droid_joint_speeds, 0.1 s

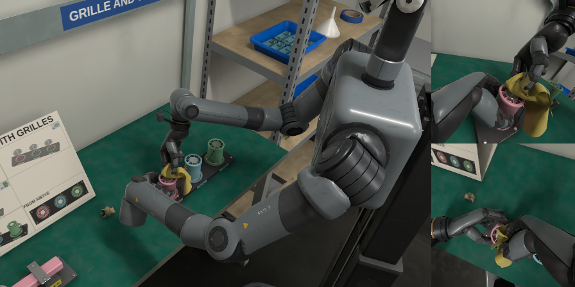R joints 18 14 -23 95 38 -96 73, 504 -64 122, -48 63 -61, 59 -28 -75, 0, tips 21 52 118, 25 65 125, 6 46 122, -14 43 56. L joints 34 18 -41 57 105 -51 -20, 529 -51 56, -50 -67 -55, -80 60 0, 48, tips 16 -16 123, 27 -80 125, 6 -80 125, -13 -42 57. Torso joints 792. Camera 221 815 1042, 14 -75 -65, -96 -27 10

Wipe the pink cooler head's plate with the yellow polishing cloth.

[0.02, -0.03, 0.08, -0.11, 0.14, 0.00, -0.06, 1.00, 0.000, 0.000, 0.000, 0.000, 0.000, 0.000, 0.000, 0.000, 0.000, 0.000, 0.000, 0.000, 0.00, 0.00, 0.00, -0.01, 0.00, 0.00, -0.01, 0.66, 0.000, 0.000, 0.000, 0.000, 0.000, 0.000, 0.000, 0.000, 0.000, 0.000, 0.000, 0.000, 0.000]
